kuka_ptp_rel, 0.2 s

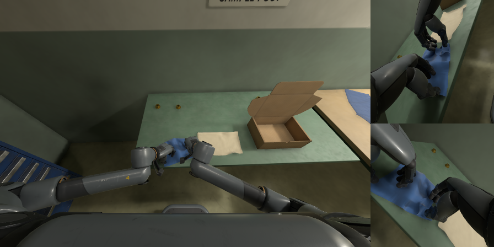R joints 8 31 -58 115 -6 -67 53, 433 -25 43, 1 1 -100, 96 28 1, 30, tips 17 24 123, 26 70 124, 6 70 125, -15 71 121. L joints 17 61 -71 126 5 -45 53, 392 95 33, -1 0 -100, -81 59 0, 35, tips 17 -21 124, 26 -72 125, 6 -72 125, -15 -72 121. Torso joints 736. Base. Head 0 52. Camera 125 0 684, 61 0 -79, 0 -100 0

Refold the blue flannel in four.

R: PTP_REL {A1 -0.35, A2 -0.14, A3 -0.25, A4 -0.89, A5 -0.59, A6 0.93, A7 0.28}
R: GRIP(29.5)
L: PTP_REL {A1 -0.37, A2 -0.39, A3 -0.05, A4 -0.90, A5 -0.48, A6 0.63, A7 -0.02}
